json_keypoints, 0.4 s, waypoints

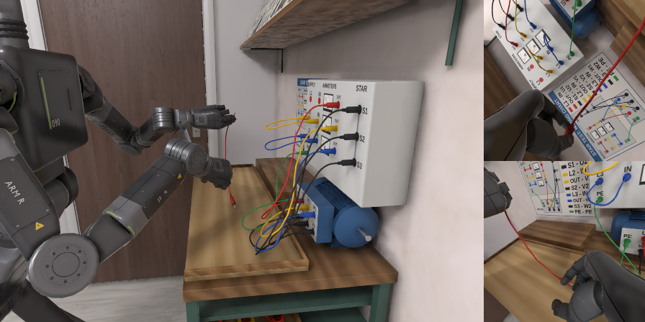R 418 78 127, -19 72 -67, 97 26 0, 14, tips 15 26 124, 15 68 126, 6 44 74, -10 40 66, -22 39 59. L 489 262 275, 74 67 1, -67 74 -2, 1, tips 13 -35 125, 16 -57 126, 7 -45 64, -10 -43 57, -22 -41 51. Base. Camera 415 -754 418, 11 96 -28, 99 -11 -1
{"right": {"points": [441.5, -8.5, 207.0, 401.6, 73.1, 126.8, 434.7, 82.1, 126.8], "thumb": [15.4, 26.4, 124.1], "index": [15.3, 67.6, 125.6], "middle": [6.3, 43.8, 74.0], "ring": [-9.8, 40.0, 66.1], "little": [-21.5, 39.3, 59.5]}, "left": {"points": [400.8, 180.7, 273.6, 482.3, 269.4, 275.0, 496.4, 253.9, 275.4], "thumb": [13.0, -35.0, 124.8], "index": [15.8, -56.9, 126.3], "middle": [6.6, -45.0, 63.8], "ring": [-9.7, -43.0, 56.5], "little": [-21.8, -41.4, 51.4]}, "base": [0.0, 0.0, 0.000]}

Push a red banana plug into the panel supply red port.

{"right": {"points": [499.2, 52.0, 176.6, 459.7, 133.8, 96.3, 492.8, 142.6, 96.3], "thumb": [15.5, 26.4, 124.2], "index": [14.9, 67.7, 125.9], "middle": [6.3, 44.2, 73.6], "ring": [-9.9, 40.0, 66.2], "little": [-21.3, 39.3, 59.5]}, "left": {"points": [405.9, 175.5, 314.5, 491.1, 260.5, 319.4, 504.0, 245.3, 319.5], "thumb": [15.0, -44.1, 121.8], "index": [17.8, -48.5, 123.4], "middle": [6.5, -44.8, 63.7], "ring": [-10.7, -42.2, 57.3], "little": [-21.5, -41.4, 51.8]}}
